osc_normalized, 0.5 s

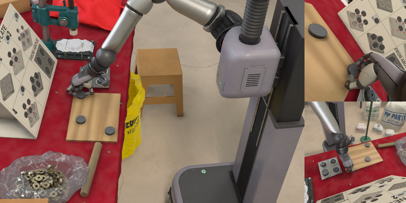R 594 -161 10, 0 0 -100, 100 -5 0, 20, tips 14 16 91, 14 62 91, 5 37 62, -9 34 55. Base. Camera 586 1229 1322, -13 -71 -70, -99 14 4

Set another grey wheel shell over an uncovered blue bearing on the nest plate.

[0.000, 0.000, 0.000, 0.000, 0.000, 0.000, 0.90, 0.002, 0.025, -0.006, 0.007, -0.016, -0.010, 0.000, 0.000, -0.019, 0.000, -0.001, -0.011, 0.000, 0.000, 0.000]
